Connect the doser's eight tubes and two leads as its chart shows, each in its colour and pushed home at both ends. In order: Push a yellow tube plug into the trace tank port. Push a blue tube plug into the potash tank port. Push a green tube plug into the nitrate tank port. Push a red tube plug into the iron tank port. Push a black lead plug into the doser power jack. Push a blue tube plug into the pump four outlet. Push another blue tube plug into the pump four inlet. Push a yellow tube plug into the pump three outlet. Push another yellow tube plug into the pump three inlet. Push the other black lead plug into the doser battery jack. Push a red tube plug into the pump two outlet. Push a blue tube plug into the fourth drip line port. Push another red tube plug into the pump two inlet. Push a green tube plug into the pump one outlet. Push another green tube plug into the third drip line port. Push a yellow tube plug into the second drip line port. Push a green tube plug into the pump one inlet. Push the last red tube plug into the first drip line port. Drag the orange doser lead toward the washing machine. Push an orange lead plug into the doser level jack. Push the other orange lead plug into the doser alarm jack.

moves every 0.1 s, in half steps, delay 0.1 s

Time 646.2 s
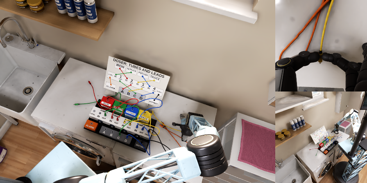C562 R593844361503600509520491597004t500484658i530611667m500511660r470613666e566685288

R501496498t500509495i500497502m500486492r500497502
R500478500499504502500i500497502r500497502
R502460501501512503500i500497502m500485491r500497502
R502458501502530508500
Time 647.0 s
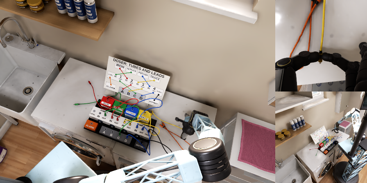C562 R593835361498599511549491587003t500485658i530606671m500511660r470606671e566679283

R493472496513558514500
R497472494514558512500t500513492i500497501m500480487r500497501
R495472493517558511500
R492472493517558510500t500514492i500497502m500479486r500497501
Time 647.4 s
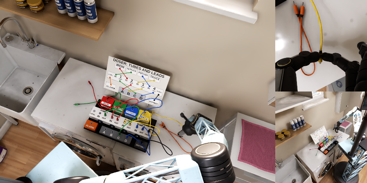C562 R592829360495598522581491558003t500485658i530602672m500511660r470603673e565673278

R492470493518558508500
R490470494520558504500t500514491i500497502m500477485r500497502
R488470493521558503500
R485470494522558501500t500515490i500497501m500476483r500497502
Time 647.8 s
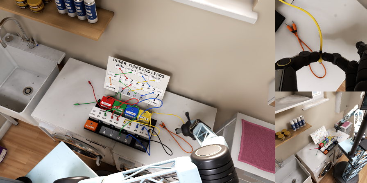C562 R590823360502593535598491517003t500485658i530599674m500511661r470600674e562664275

R482470495522556498500
R481470494523556497500i500497501r500497501
R478468495524556493500e457452561
R474468493524556490500e455460569
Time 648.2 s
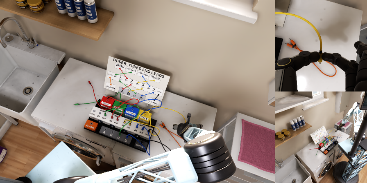C562 R587817359519587546596493474003t500485658i530596675m500511661r470597676e555652281

R471468495524554486500
R467468493523554483500
R463468493525552480500
R460466494524548474500
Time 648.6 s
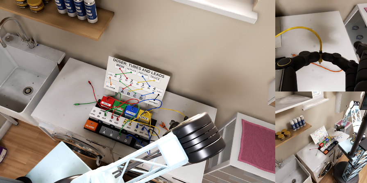C562 R581808357548574548574494433003t500485658i530595676m500511661r470595676e546646296

R457466495523544471500
R457464495522536469500
R456464494521528466500
R454462493522522464500
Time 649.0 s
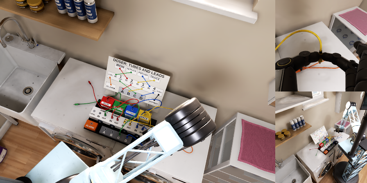C562 R574801355571557541553495415003t500485658i530595676m500511661r470595676e544650306

R451460493523514463500
R449458492523506458500
R453464494521500462500
R467480498515498474500
